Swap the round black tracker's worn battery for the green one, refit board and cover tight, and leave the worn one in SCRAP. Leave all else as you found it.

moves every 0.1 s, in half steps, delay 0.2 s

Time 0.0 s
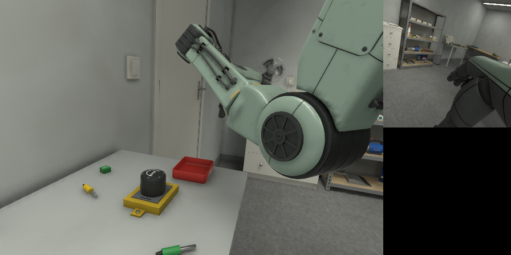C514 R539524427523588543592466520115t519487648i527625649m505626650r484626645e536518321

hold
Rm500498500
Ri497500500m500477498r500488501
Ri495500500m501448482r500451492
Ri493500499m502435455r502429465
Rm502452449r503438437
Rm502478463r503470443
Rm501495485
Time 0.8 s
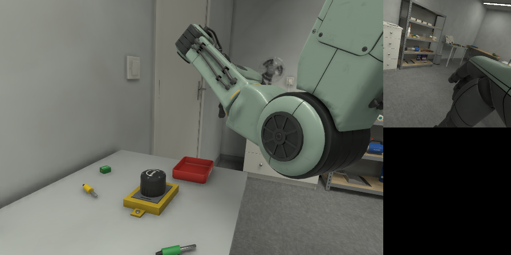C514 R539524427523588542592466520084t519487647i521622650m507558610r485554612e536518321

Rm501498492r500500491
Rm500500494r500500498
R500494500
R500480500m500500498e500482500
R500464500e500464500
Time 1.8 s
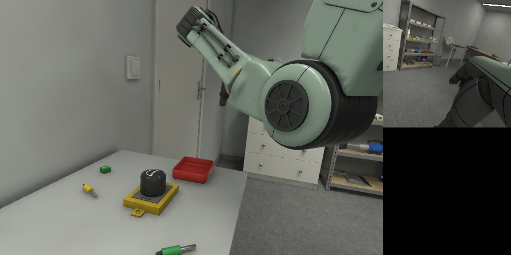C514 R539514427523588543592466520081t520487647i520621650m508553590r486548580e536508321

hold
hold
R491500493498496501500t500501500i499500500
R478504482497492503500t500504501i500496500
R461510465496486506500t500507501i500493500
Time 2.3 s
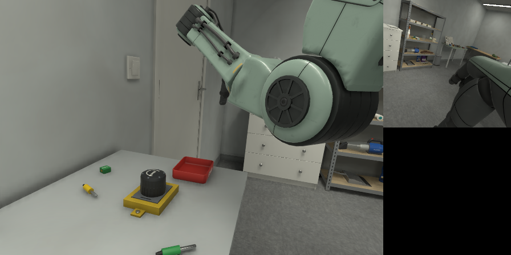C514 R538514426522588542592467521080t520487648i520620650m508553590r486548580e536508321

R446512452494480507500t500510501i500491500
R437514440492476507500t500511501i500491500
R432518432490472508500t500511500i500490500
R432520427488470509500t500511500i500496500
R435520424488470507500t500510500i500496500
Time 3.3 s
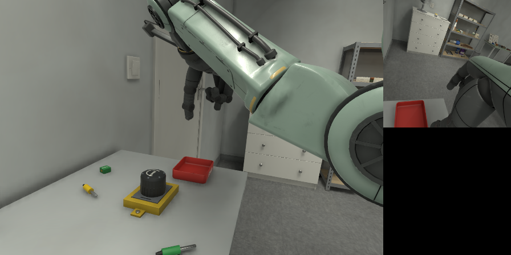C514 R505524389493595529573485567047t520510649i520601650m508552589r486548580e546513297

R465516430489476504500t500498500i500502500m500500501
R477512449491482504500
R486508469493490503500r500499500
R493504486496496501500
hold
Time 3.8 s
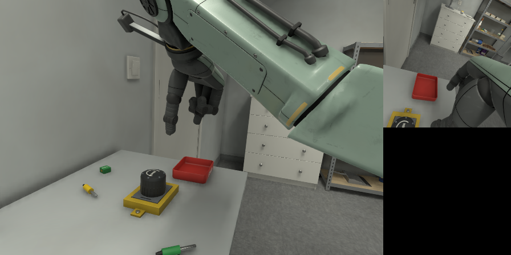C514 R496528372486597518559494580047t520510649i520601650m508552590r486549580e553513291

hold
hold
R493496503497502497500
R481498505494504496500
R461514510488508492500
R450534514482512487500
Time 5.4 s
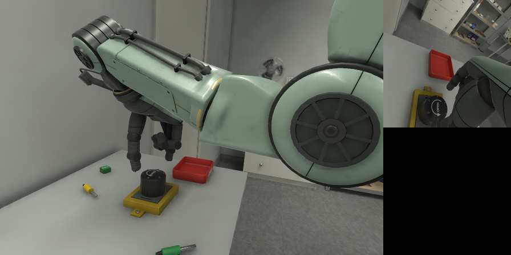C514 R480550376500600500570500572047t520510649i520601650m508552590r486548580e532511305

hold
hold
R500510500
R500522500
R500536500
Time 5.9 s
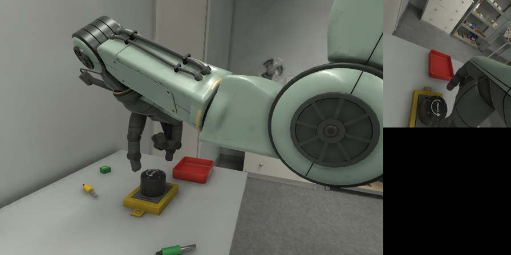C514 R480550376500600500570500572047t520510649i520601650m508552590r486548580e532511305

R500546500t500501500i500499500
R499540498t500504500i500496500
R499526498
R500512500t500504500i500496500
Rt500504500i500495500
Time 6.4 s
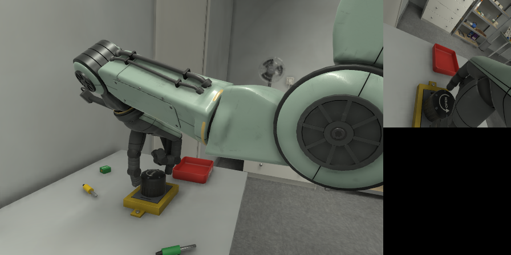C514 R480561376500600500570500572044t520512649i520599650m508552590r486548580e533511304

Rt500504500i500495500
Rt500504500i500495500
Rt500504500i500495500
Rt500499500i500499500
Rt500510498i501489498m500500498r500501498
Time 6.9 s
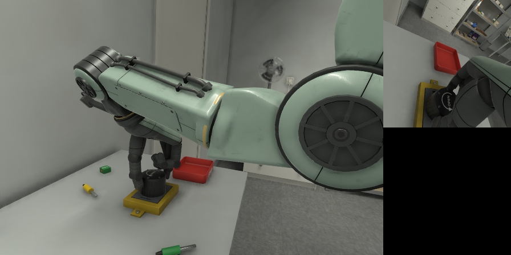C514 R480561376500600500570500572036t520517649i520593650m508552590r486548580e533511304

Rt501523496i502477495m500499496r500500496
Rt502533493i504469492
Rm500500496r500500496
R500500500500498500500t502533492i505468492m500500496r500500497
R500498500500484500500m500500496r500500497
R498498501500466500500m500500496r500501497
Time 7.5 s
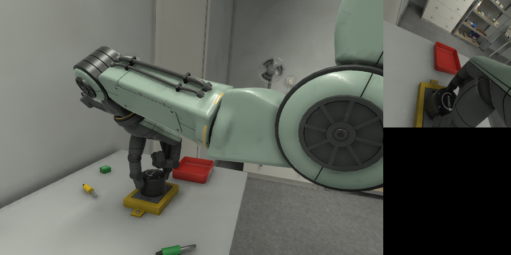C514 R480562376500600500569500572033t520520649i520591650m508552584r486548574e533511304

R498498501501452502500
R498498501501440502500m500500496r500501497
R498500501501436502500
R500500500501436502500i505467491m500500497r500501497
R500500500500436500500m500501498
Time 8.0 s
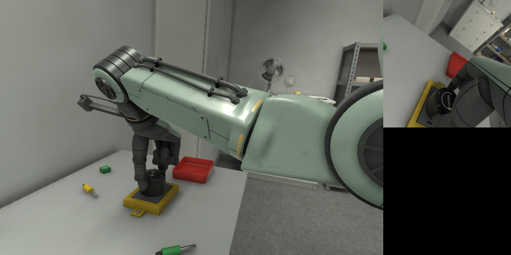C514 R480561376500600499529500596032t521520649i519591650m508552579r486550570e545513297

R500500500500438500500
R500500500501440502500t501531493m500502498r500502499
R500500500501442502500
R500500500501444502500
R500500500501446502500
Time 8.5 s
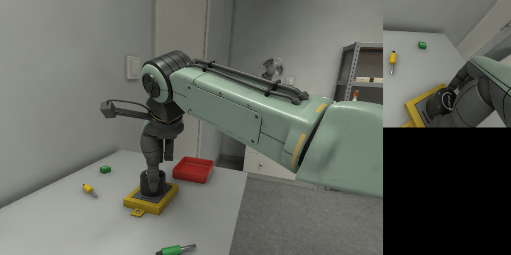C514 R480561376500600499476501597033t520520649i519591650m508554576r486551568e553513290

R500500500501448502500
R500500500500448500500
R500498500502448499500
R500500500500446500500
R500500500500444500500
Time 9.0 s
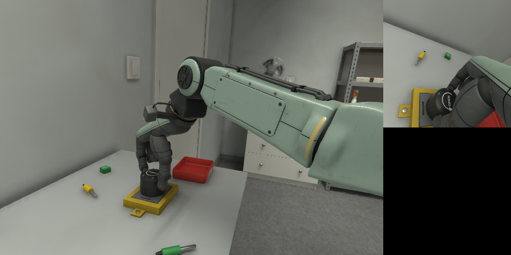C514 R479561376500600500428500569033t519520649i519591650m508554575r486552568e553513288

R500498500500442500500
R500500500500440500500
R500500500500438500500
R500498500498436501500
R500498500497436499500
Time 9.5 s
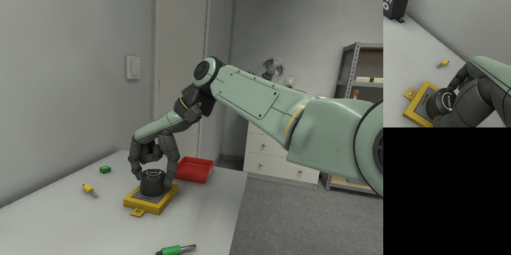C514 R480561376500600501402500519033t519520649i519591650m508554575r486552568e548513298

R500500500499438498500
R499500498500438500500
R499500498499436498500
R500500500499436498500
R500500500497438499500t502529494i505470493
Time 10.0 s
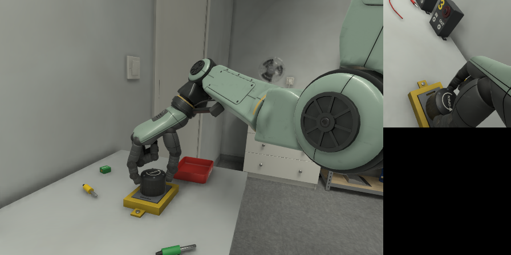C514 R480561376499600501409500460033t519520649i519591650m508554575r486552568e541510314

R499498498497446499500t500513498i502486498
R499498498499460498500t500499500i499500500
R499500498499476498500i499501500
Ri500501500
Rt499500500i500501500
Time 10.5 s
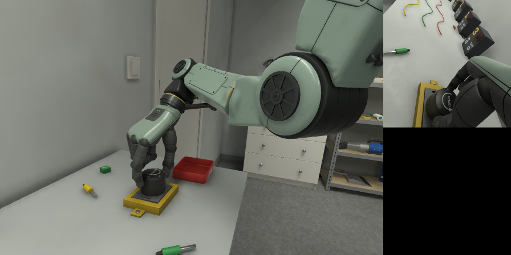C514 R479561376499600500434499425037t520518649i519592650m508554575r486552568e534506325

Rt499499500i500501500
Rt499495500i500505500m500499502r500499502
Rt500494500i501506500m500499507r500498506
Rt500497500r500499506
Ri501501500m500500507r500499506
R500500500500508500500t500502500m500500507r500499506
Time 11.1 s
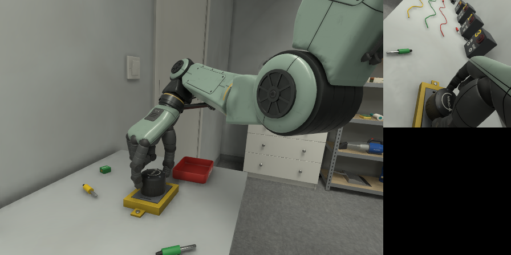C514 R479561376500600500435500424044t519513649i519598650m508553580r486551571e534506326

R500500500500524500500m500500506r500498505
R502500499500540500500m500499505
R502500499500552500500r500499502
R500500500500560500500
R500500500500562500500
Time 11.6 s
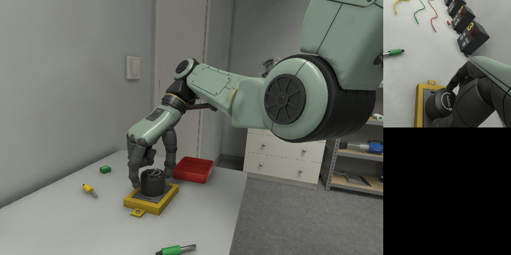C514 R479561376500600499419500441042t519514649i520598650m508552589r486549579e538509319

R500500500502560499500
R500500500502560499500
R500500500501562502500
R502500499503562501500
R501500497502560499500
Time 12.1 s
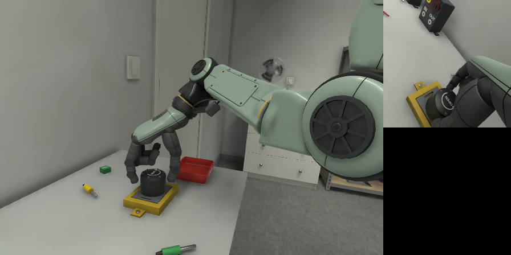C514 R479561376501600499400500490042t519514649i520598650m508552590r486548580e544512306

R499500498502560499500
R500502500502560499500
R500502500500558500500
R500500500501556502500
R500500500502552499500
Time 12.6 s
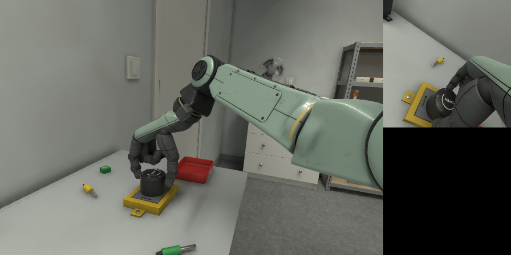C514 R480561376500600499415501553042t519514649i520598650m508552590r486548580e552513290

R500500500502550499500
R500500500502552499500
R499500498500552500500
R500500500500552500500
R500500500500554500500
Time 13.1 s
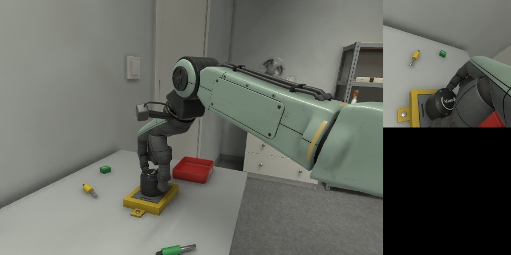C514 R480561376500600500452500588042t519514649i520598650m508552590r486548580e555513288

R498500501500556500500
R498500501499558498500
R500500500499560498500
R500502500500562500500
R500502500500562500500
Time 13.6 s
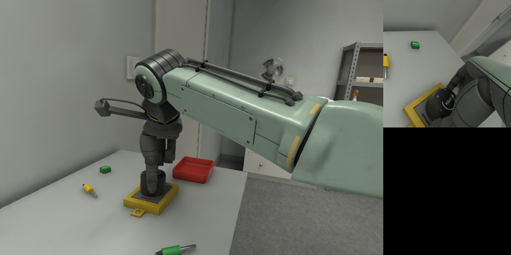C514 R480561376500600500504500600042t519514649i520598650m508552590r486548580e549513293

R500500500497562499500
R498500501497562499500
R498500501497562499500
R500500500497556499500t501503500i500497500
R500500500497544499500t501505500i500495500
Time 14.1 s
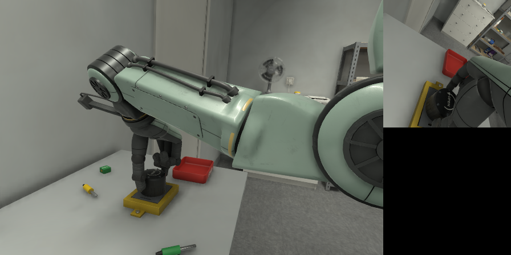C514 R480561376499600501560500580042t519514649i520598650m508552590r486548580e535512303

R500500500497530499500t500505500
Rt500504500i500495500
R500500500500502500500t500504500i500495500
Rt500501500i500498500
R500500500500494500500t501509499i501492499m500500498r500500498
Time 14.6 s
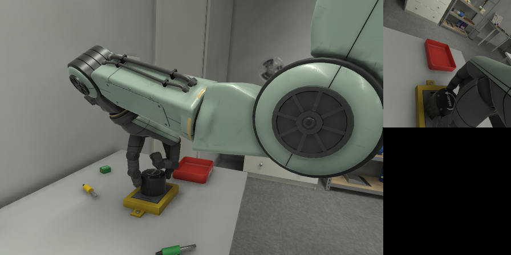C514 R480561376500600500581500559035t519518649i520593650m508552590r486548580e529510307

R500500500500480500500t501517497i502484497m500500496r500500496
R500500500500462500500t501521496i502480496
R500500500500448500500i502481497m500500496r500500496
R500500500500442500500t501521496i503479496m500500496r500500497
R502500499500440500500m500500496r500500497
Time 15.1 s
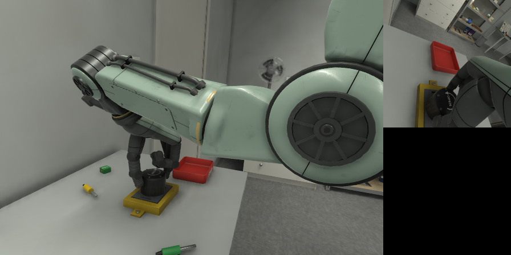C514 R480561376500600500571500570033t520520649i520591650m508552586r486548576e533511304

R500500500501438502500m500500496r500501497
R500500500501438502500
R500500500501438502500m500500496r500501497
R500500500501438502500
R500500500501440502500m500501497r500501497
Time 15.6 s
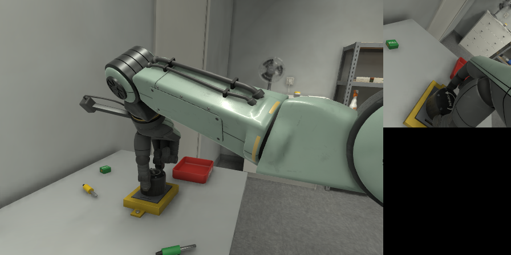C514 R480561376500600500514500599032t520520648i520591650m508552580r486549572e549513294

R500500500500442500500
R500500500500444500500
R500500500501446502500m500501499r500502499
R500500500501448502500
R500500500500448500500
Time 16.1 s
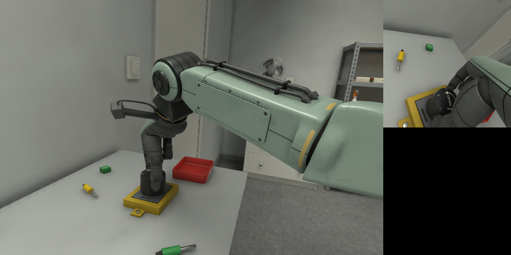C514 R480561376500600500463501593033t520520648i520591650m508553577r486550568e554513289

R500500500500448500500
R500500500500448500500
R500500500500446500500
R500500500500444500500
R500500500500440500500
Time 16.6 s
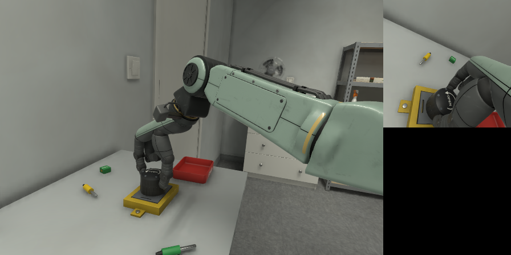C514 R480561376500600500420500560033t520520648i520591650m508554576r486552568e552513290

R501500502498438501500
R501500502498438501500
R498500501499438498500
R500500500499438498500
R500500500499438498500
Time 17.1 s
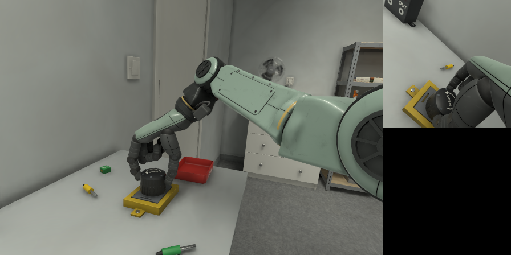C514 R480561376499600500400499506033t520520648i520591650m508554576r486552568e546512303

R500498500499438498500
R500498500499438498500
R500500500497438499500
R500500500497440499500t500515498i501485498
R500500500499452498500t500504500i500496500
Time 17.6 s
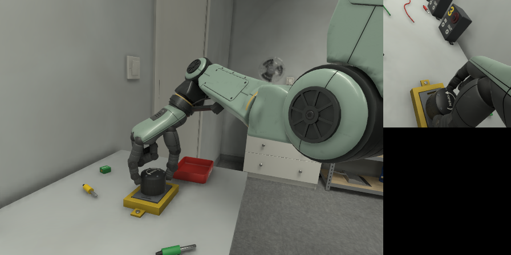C514 R480561376499600501414500449033t520520648i520591650m508554576r486552568e538509320

R500500500499468498500t500499500i500501500
R500500500499482498500
Rt499499500
Ri501500500
Rt499497500i500503500
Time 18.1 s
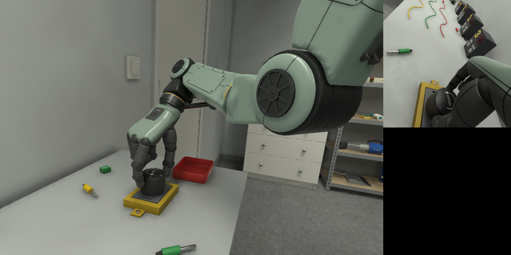C514 R480561376499600500436499424036t521519649i520594650m508554576r486552568e534506326

Rt499495500i500505500m500499504r500498504
Rt499496500i499505500m500498508r500499506
R499500498500502500500i499502500m500498509r500499506
R499500498500514500500m500500507r500499506
R500500500500530500500m500501506r500498505
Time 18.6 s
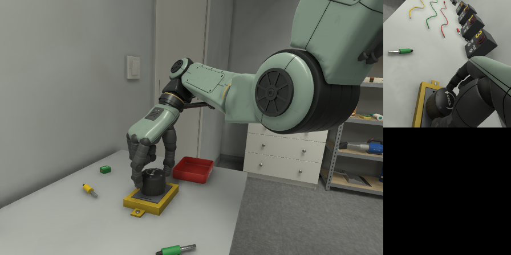C514 R480561376500600500436499424042t520514649i520599650m508552582r486551572e534506326

R500500500502546499500r500498505
R502500499502558499500
R502500499500562500500m500500501
R500500500501562502500
R500500500501562502500
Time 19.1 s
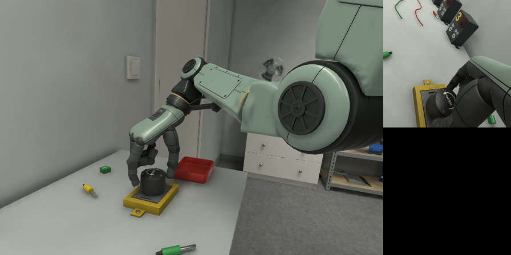C514 R480561376501600500411500454043t519514649i519598650m508553589r486548579e539509318

R500500500500562500500
R500500500502560499500
R500500500502562499500
R499500498501562502500
R499500498503560501500
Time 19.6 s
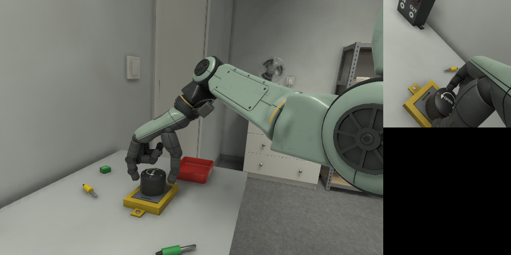C514 R480561376500600499402501519043t519514649i519598650m508553589r486548579e547513299

R500500500502558499500
R500502500502558499500
R500502500502556499500
R500500500500552500500
R499500498500550500500
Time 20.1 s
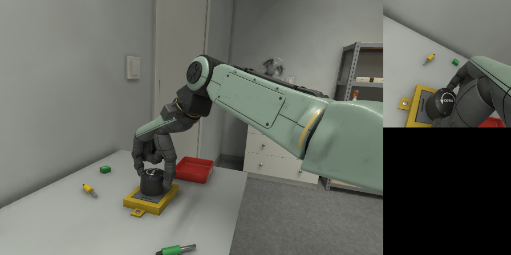C514 R480561376500600500428500569043t519514649i519598650m508553589r486548579e553513289

R499500498502552499500
R500500500502552499500
R500500500500552500500
R500500500500556500500
R498500501500558500500
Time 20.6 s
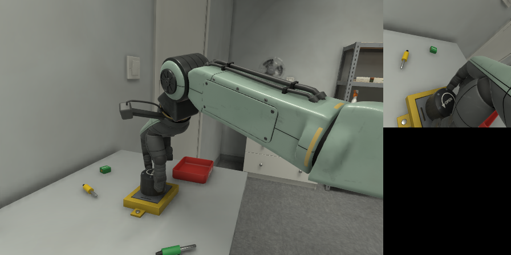C514 R480561376500600500470500595043t519514649i519598650m508553589r486548579e554513289

R498500501500560500500
R500500500497562499500
R498500501497562499500
R498502501499562498500
R499502498499562498500
